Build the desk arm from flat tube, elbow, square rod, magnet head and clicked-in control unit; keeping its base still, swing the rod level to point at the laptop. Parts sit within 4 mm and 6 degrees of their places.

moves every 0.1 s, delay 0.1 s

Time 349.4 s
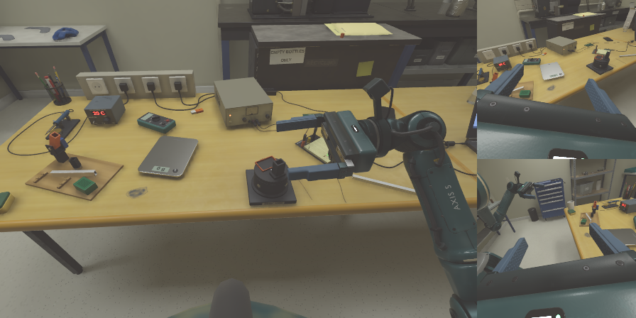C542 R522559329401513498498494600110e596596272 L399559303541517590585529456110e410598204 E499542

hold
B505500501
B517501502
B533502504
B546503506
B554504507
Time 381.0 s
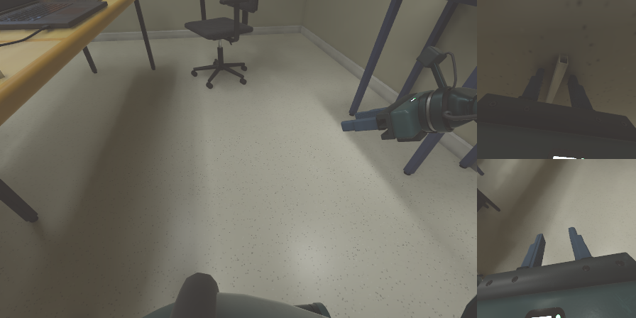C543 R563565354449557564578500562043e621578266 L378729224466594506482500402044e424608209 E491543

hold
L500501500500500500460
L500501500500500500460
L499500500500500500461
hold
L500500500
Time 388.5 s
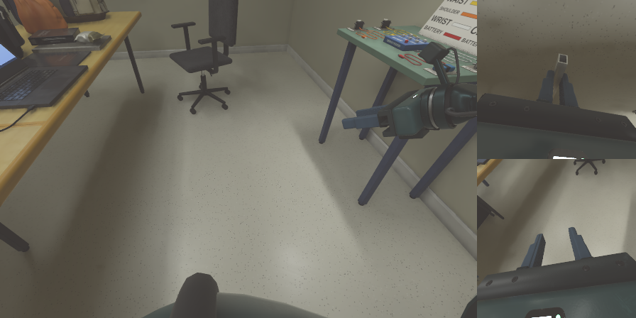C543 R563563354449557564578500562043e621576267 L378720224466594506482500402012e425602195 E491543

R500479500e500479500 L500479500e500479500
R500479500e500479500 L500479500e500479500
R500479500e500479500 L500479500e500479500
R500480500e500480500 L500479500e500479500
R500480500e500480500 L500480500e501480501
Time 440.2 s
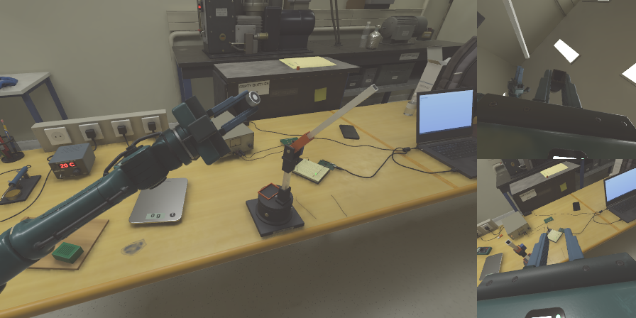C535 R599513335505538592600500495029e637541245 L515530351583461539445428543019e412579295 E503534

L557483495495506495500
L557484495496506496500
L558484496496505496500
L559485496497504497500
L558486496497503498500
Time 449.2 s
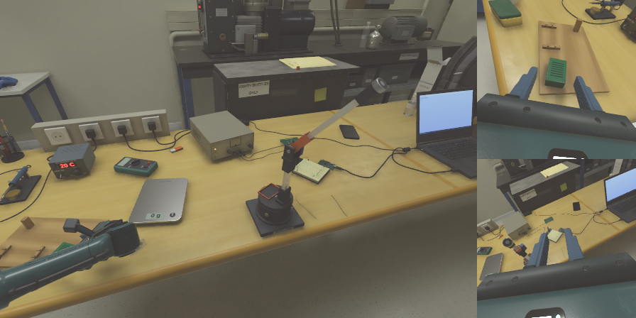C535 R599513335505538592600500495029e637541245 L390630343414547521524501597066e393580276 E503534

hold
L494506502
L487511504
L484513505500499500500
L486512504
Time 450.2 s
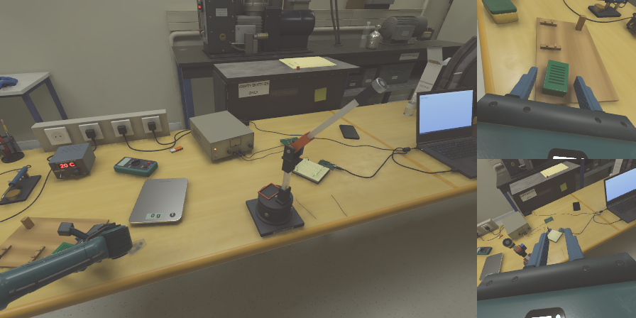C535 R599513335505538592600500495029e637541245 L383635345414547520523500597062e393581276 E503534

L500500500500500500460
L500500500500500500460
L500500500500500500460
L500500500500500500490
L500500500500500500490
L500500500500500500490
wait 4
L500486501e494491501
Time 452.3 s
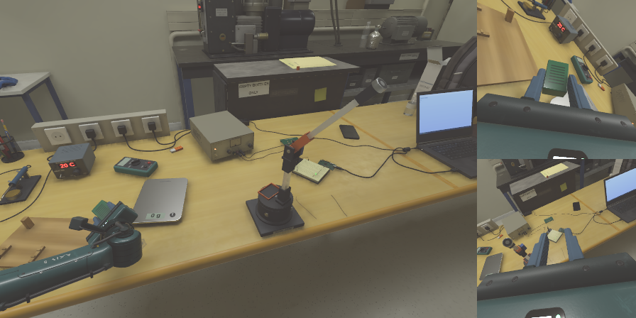C535 R599512335505538592600500495029e637541245 L411614366440520578562450561039e392579276 E503534

L552482522519525501500e507502507
L554482520517526501500e507500509
L557483519516527502500e508501510
Re501498497 L559484517514528504500e509501511
L561485514512529506500e510498513
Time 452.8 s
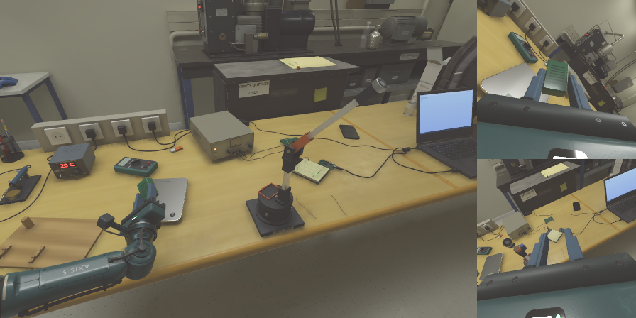C535 R599512335505538592600500495029e637541244 L441605377484491598580441508039e397580281 E503534

L563486511510529508500e511495515
L564488510508529509500e513493518
L566491509505529512500e514491521
L566494507502528515500e515487523
L565497505500526517500e517484524
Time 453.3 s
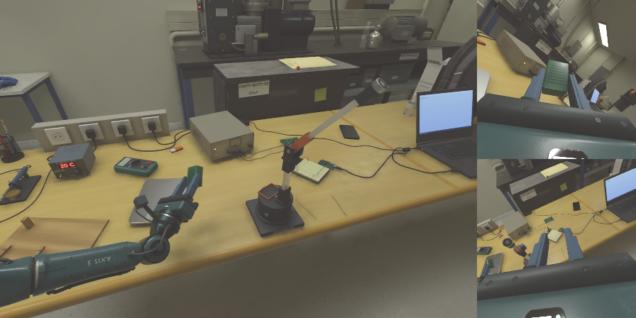C535 R599512335505538592600500495029e637540244 L475599382538480590580458457039e404577291 E503534

L564500505498524519500e521481526
L562504505496521522500e524479527
L559506506494518525500e528476528
L554509507492514526500e532474527
L550510506491511526500e540461530
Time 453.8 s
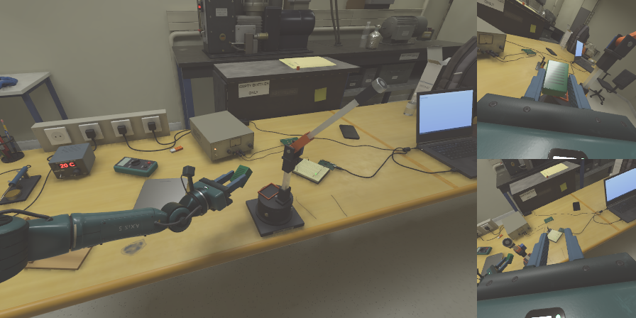C535 R599513335505538592600500495029e637540244 L508601386572508569569482430039e418566305 E503534

L543512504492507525500e550443531
L534512507493503524500e561435526
L520514508495500519500
L510518506497499511500
L504517502498499504500
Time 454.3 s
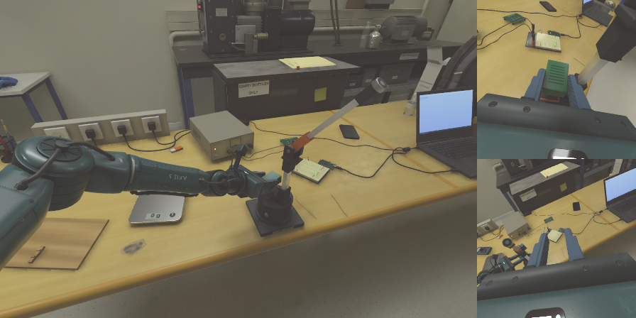C535 R599513335505538592600500495029e637541244 L526607389567544559566500425039e443544315 E503534

hold
hold
L501500500500500500500
hold
L500500500
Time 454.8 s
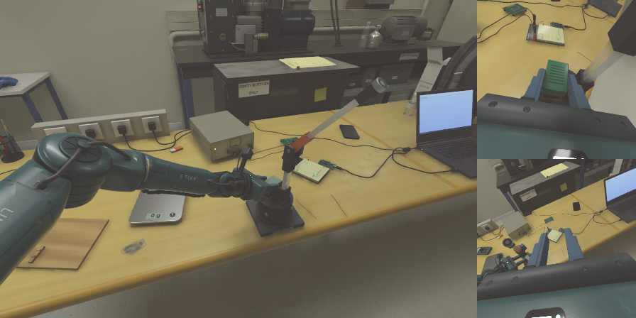C535 R599512335505538592600500495029e637540244 L527611389566546559567500426039e445545315 E503534

L500502501
L499504502500500501500
L499507502
L499506502
L500506500
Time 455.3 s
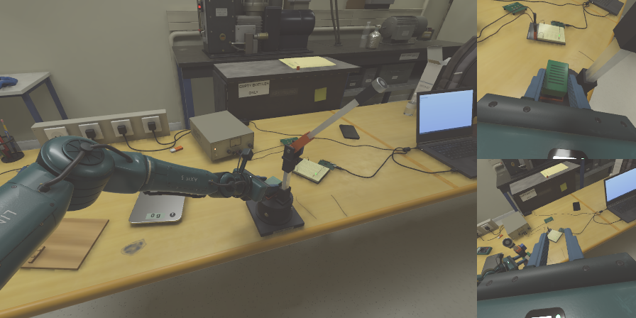C535 R599512335505538592600500495029e637540244 L527613390565547559567500426039e445547315 E503534

L500504500500499500500
L500503500
L500503500
L500504500
hold
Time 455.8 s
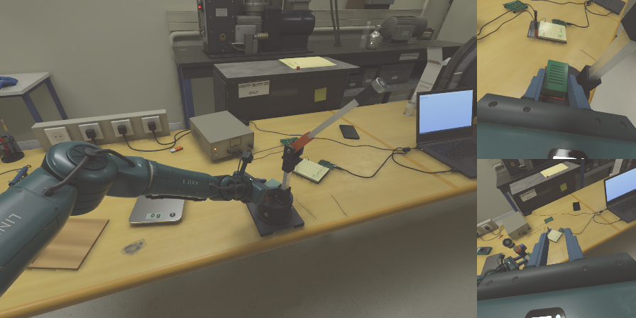C535 R599512335505538592600500495029e637540244 L527614390565547560568501426039e446548315 E503534

hold
hold
hold
L501500500
L501502500
L501504500499500501500
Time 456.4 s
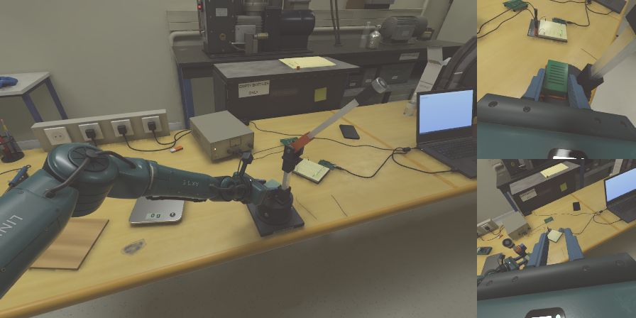C535 R599512335505538592600500495029e637541244 L527615390565547560568501426039e446549315 E503534

L501506500
L501508500498501501500
L501510500498500501500
L501511500498500502500
L501513500
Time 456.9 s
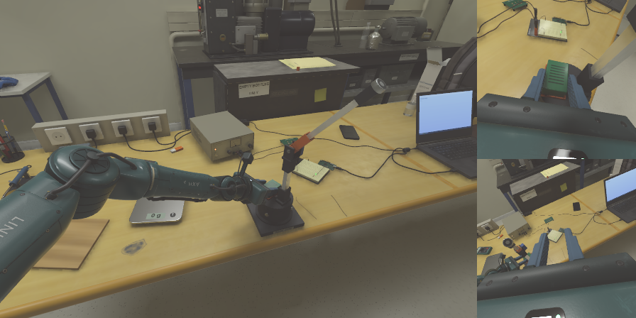C534 R599512335505538593600500495029e638541245 L527615391565548559567501426039e446549315 E503534

L501514500497500502500
L501515500497500503500
hold
hold
hold
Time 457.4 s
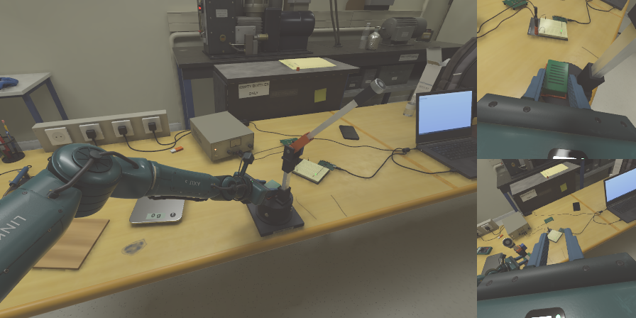C534 R599512335505538593600500495029e638541245 L527616391564549559567502426039e447549316 E503534

L501510500498500500500
L501506500499500499500
L501503500500500498500
L501500500
L501498500
L501497500500500498500
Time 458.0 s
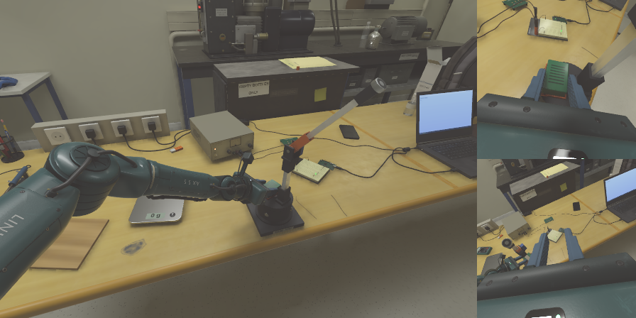C535 R599512335505538592600500495029e637540244 L527615390564549559567502426039e446548315 E503534

hold
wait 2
L501498500500500499500
L500500500500500500510
L500500500500500500509
L500501500500500500500
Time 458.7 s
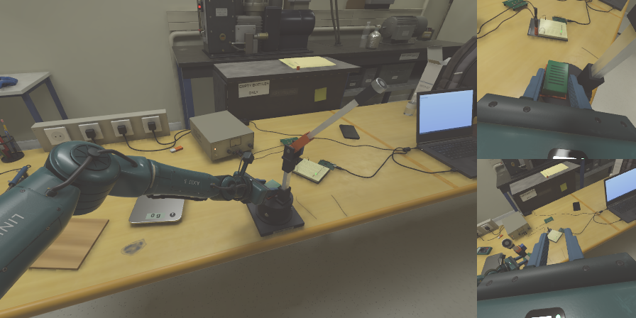C535 R599512335505538592600500495029e637540244 L527615390564549559567502426048e447548315 E503534

hold
hold
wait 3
L500501499
hold
hold
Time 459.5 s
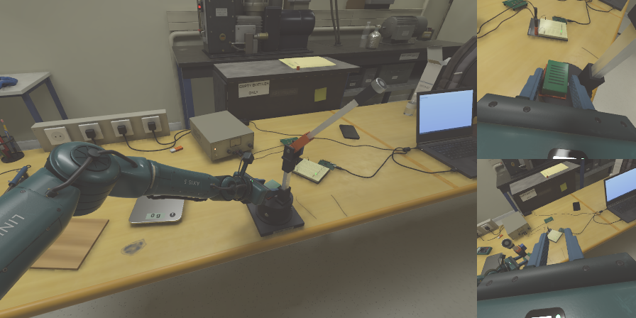C535 R599512335505538592600500495029e637540244 L527616390564549559567502426048e447548315 E503534

hold
R488507495500504504514 L493495494
R475516489500508509500 L487489486500500500460
R462523488500512513500 L482482478499497501460
R456527491500515516500 L483482472496493503460
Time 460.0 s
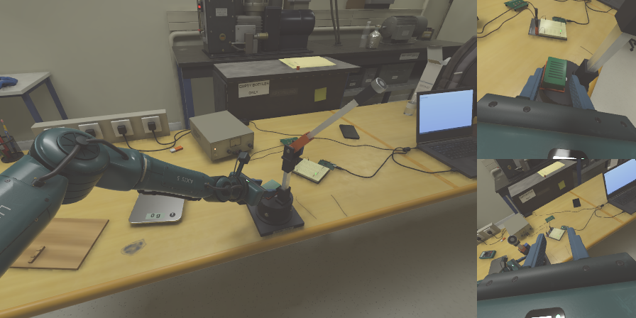C535 R590518332510539592598511485043e636542250 L523611385563549560568502427039e443538315 E503534

R455529497501516517500 L489493470494487505462e521449495
R458527504501515516500e471506559 L495509469493483506500e527472495
R458527512501514515500e469495553 L498525470492484506500e524495498
R457527520501515515500e466486549 L499536474493486505500e515518502
R456527527502515516500e466481545 L500538479495489504500e507529504
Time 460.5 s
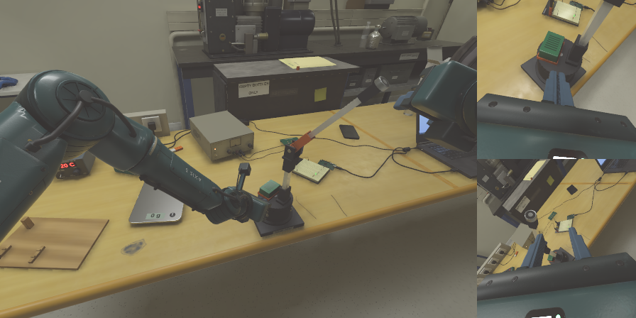C535 R567533336524542588583539459043e621543281 L520618369542561567584500446000e453527314 E503534

R458527533503514515500e465479537 L501530485496493502500e501527503
R463526537503513514500e464480532 L501517492498496501500e499518501
R466524540502512513500e463482528 L500507497e499508500
R471520536502510511500e466485522
R479515528502508508500e475488515
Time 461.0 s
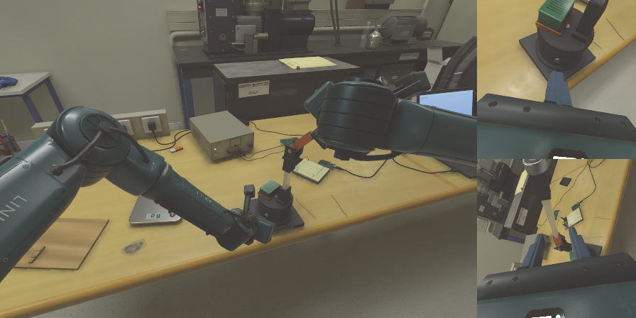C535 R548546355535544583560558445043e602533297 L520626365536564568588500453000e453535315 E503534

R488509517501504505500e485494508
Re496498502
hold
hold
hold
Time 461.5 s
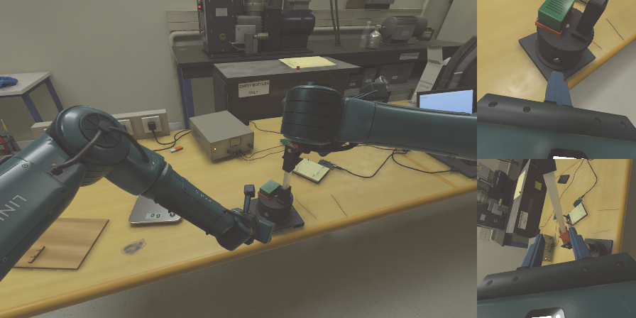C535 R544548359536544582555561443043e598531299 L520626365536564568588500453000e453535315 E503534

R500501501
hold
L500499501
hold
hold
R501501501 L501502501
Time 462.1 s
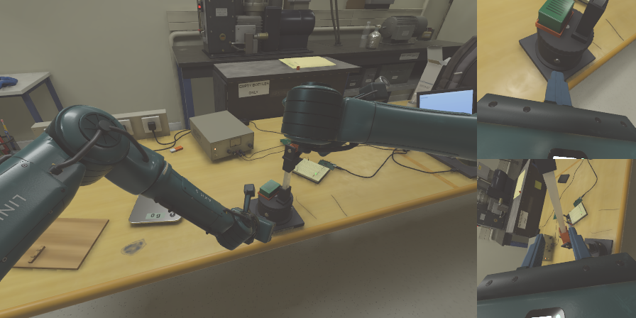C535 R544548359536544582555561443043e598531299 L520626365536564568588500453000e453535315 E503534

R508505507499499501500e509493494 L503510503e499513501
R515510514498498501500e515493490 L506518506e498526499
R517512517499498501500e515499491 L507521507e499531500
R513512517499498501500 L506520507e498528498
R510511517 L503515504e497522498
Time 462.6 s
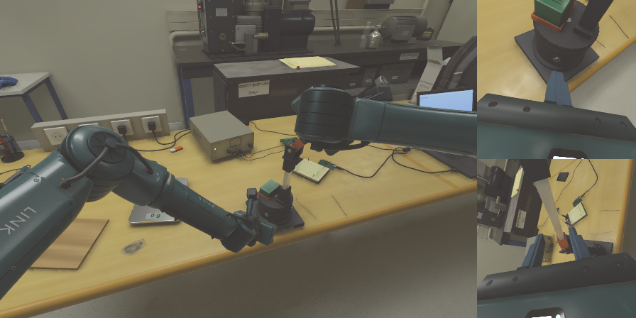C535 R550552365533546582556561443043e603530296 L522633368536564568588500453000e453546315 E503534

R507509515 L501510501e495515498
R504505509 L501505500500500499500e497507499
R501501503 Le500503500
hold
hold
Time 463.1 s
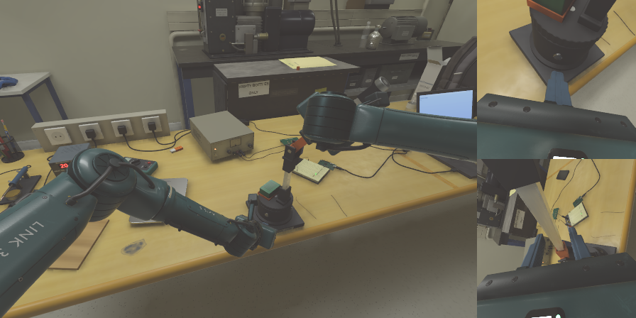C535 R553555370532547582556561444043e604532296 L523637369536564568588500453000e452550314 E503534

R500500500500500500465
hold
hold
hold
hold
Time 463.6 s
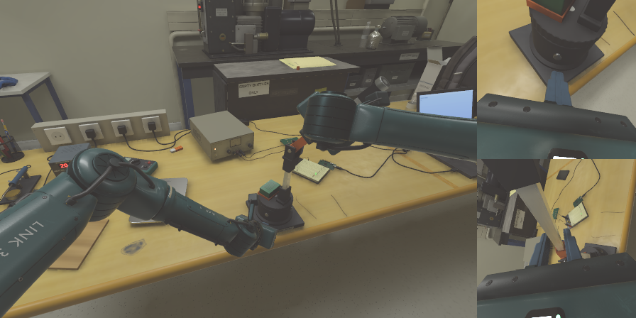C535 R553555370532546582556561444016e604532296 L523637369536564568588500453000e452550314 E503534

hold
hold
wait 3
R504503503503495503500
R509505505505490506500
R513507506507486509500
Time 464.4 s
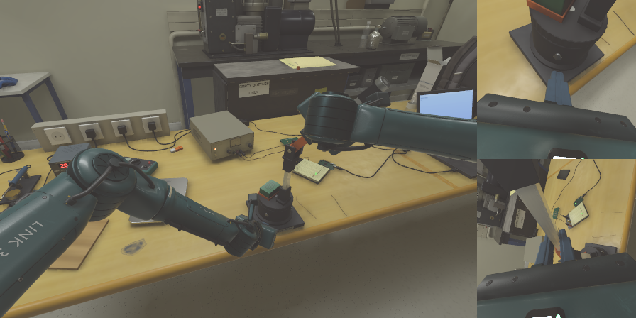C535 R554556371527545585557564448012e609534292 L523637369536564568588500453000e452550314 E503534

R513508508507485510500
R513509510507485510500
R512509511506485510500
R511509512505485510500
R510510513505485511500
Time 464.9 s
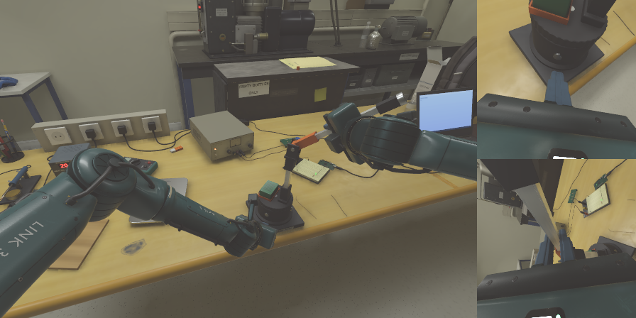C534 R560559375495537593555579472012e623541277 L523637369536564568588500453000e452551314 E503534

R509510515505485511500
R509510515504485511500e508505487
R507511516502485511500
R506512517502485512500
R503512517501485512500
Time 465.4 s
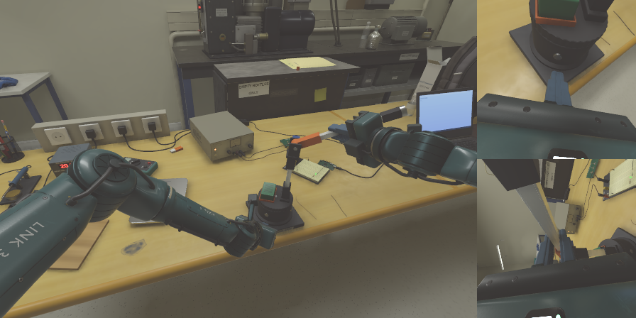C534 R565564382462525589542591492012e627544272 L523637369536564568588500453000e452551314 E503534

R502511518501486511500
R502511519500486511500
R502510519499486510500
R500510520499486510500
R498511519498486511500
